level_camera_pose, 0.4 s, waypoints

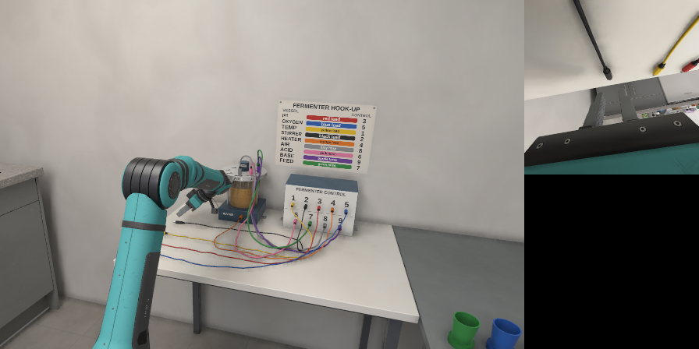R -323 595 1320, -74 67 10, -13 0 -99, 25. Camera 652, 1 30 95, 100 -4 0
R419649580426567510487500401025

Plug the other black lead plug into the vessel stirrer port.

R419652580426567510487500401025
